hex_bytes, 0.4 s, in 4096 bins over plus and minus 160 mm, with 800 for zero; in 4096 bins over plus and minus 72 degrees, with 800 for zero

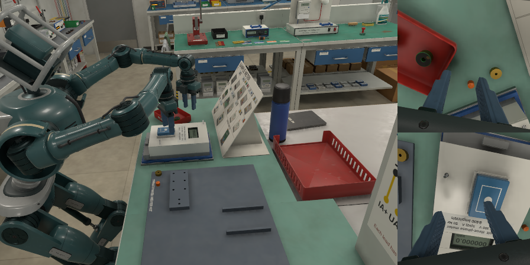R -146 575 1039, 1 100 0, -46 0 89, 56. L -71 608 1290, 0 100 0, 81 0 -59, 37. Base. Camera 710, -2 51 86, 100 5 0

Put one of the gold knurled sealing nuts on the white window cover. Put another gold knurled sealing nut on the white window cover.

A026169028057FF3EBB0078AA179768018063B7AA7800800800
